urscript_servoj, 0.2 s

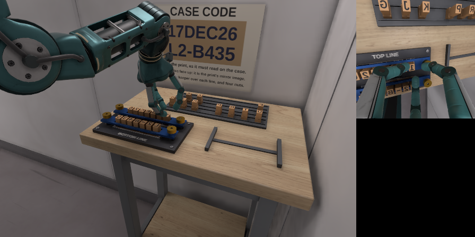R joints -29 16 86 26 -81 105, 464 236 73, 24 -10 -96, 16 -98 15, 31, tips 0 -24 152, 20 12 152, -21 12 152. Torso joints 823. Base. Camera 275 -286 354, 34 80 -50, 92 -40 -1
servoj([-0.5125, 0.2759, 1.4971, 0.4598, -1.4069, 1.8318])
rq_move(202)
set_thumb([0.000, -0.024, 0.152])
set_index([0.020, 0.012, 0.152])
set_middle([-0.021, 0.012, 0.152])
set_torso([0.823])
set_base([0.000, 0.000, 0.0000])

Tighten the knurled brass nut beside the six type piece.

servoj([-0.5435, 0.3051, 1.4628, 0.4726, -1.6282, 1.4067])
set_thumb([0.000, -0.023, 0.152])
set_base([0.000, 0.000, 0.0003])
